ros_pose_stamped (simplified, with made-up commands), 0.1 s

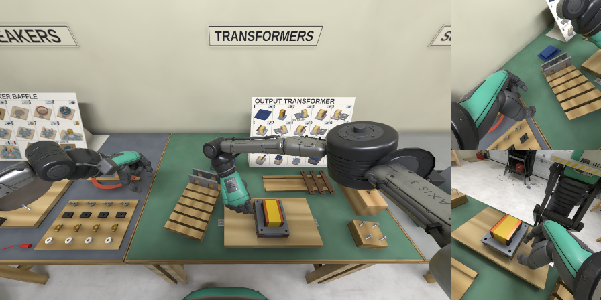R 370 -81 75, 6 -42 -90, -99 -12 -1, 16, tips 15 24 124, 15 68 126, 6 43 74, -10 40 66, -21 39 60. L 397 244 169, -4 -17 -98, -97 26 -1, 26, tips 15 -18 125, 15 -75 126, 6 -43 74, -10 -40 66, -22 -39 60. Base. Head 0 42. Camera 100 0 585, 72 0 -70, 0 -100 0
right_pose: {position: {x: 0.3700, y: -0.0810, z: 0.0751}, orientation: {x: 0.729, y: -0.648, z: 0.166, w: 0.141}}
right_gripper: {position: 0.0163}
right_thumb: {thumb_x: 0.0150, thumb_y: 0.0243, thumb_z: 0.1244}
right_index: {index_x: 0.0150, index_y: 0.0682, index_z: 0.1258}
right_middle: {middle_x: 0.0064, middle_y: 0.0431, middle_z: 0.0738}
right_ring: {ring_x: -0.0098, ring_y: 0.0402, ring_z: 0.0660}
right_little: {little_x: -0.0215, little_y: 0.0391, little_z: 0.0597}
left_pose: {position: {x: 0.3968, y: 0.2436, z: 0.1692}, orientation: {x: 0.606, y: -0.790, z: 0.057, w: 0.068}}
left_gripper: {position: 0.0260}
left_thumb: {thumb_x: 0.0155, thumb_y: -0.0183, thumb_z: 0.1245}
left_index: {index_x: 0.0152, index_y: -0.0752, index_z: 0.1257}
left_middle: {middle_x: 0.0060, middle_y: -0.0432, middle_z: 0.0740}
left_ring: {ring_x: -0.0097, ring_y: -0.0400, ring_z: 0.0657}
left_little: {little_x: -0.0215, little_y: -0.0388, little_z: 0.0596}
base: {forward: 0.0000, left: 0.0000, turn_left: 0.000}
head: {pan: -0.003, tilt: 0.733}

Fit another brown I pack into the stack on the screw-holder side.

right_pose: {position: {x: 0.3768, y: -0.0811, z: 0.0957}, orientation: {x: 0.710, y: -0.675, z: 0.159, w: 0.122}}
right_gripper: {position: 0.0093}
right_thumb: {thumb_x: 0.0155, thumb_y: 0.0281, thumb_z: 0.1239}
right_index: {index_x: 0.0154, index_y: 0.0639, index_z: 0.1248}
right_middle: {middle_x: 0.0063, middle_y: 0.0428, middle_z: 0.0736}
right_ring: {ring_x: -0.0099, ring_y: 0.0402, ring_z: 0.0662}
right_little: {little_x: -0.0214, little_y: 0.0391, little_z: 0.0592}
left_pose: {position: {x: 0.3966, y: 0.2437, z: 0.1691}, orientation: {x: 0.606, y: -0.790, z: 0.057, w: 0.068}}
left_gripper: {position: 0.0258}
left_thumb: {thumb_x: 0.0154, thumb_y: -0.0185, thumb_z: 0.1245}
left_index: {index_x: 0.0151, index_y: -0.0749, index_z: 0.1257}
left_middle: {middle_x: 0.0058, middle_y: -0.0430, middle_z: 0.0739}
left_little: {little_x: -0.0214, little_y: -0.0388, little_z: 0.0596}
base: {forward: 0.0001, left: 0.0002, turn_left: 0.000}
